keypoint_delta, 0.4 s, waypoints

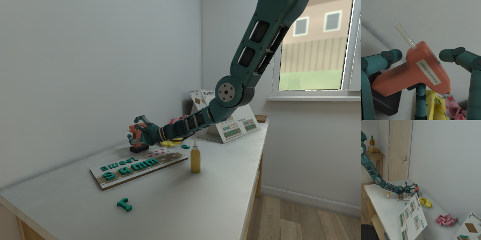R -210 189 773, -75 -2 67, 60 -45 66, 66, tips 0 -42 149, 36 21 149, -36 21 149. Base. Camera 287, -1 19 98, 100 3 0

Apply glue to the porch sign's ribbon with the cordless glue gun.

R501500500506495506493505492t500507490i493496488m502499497 B500500500
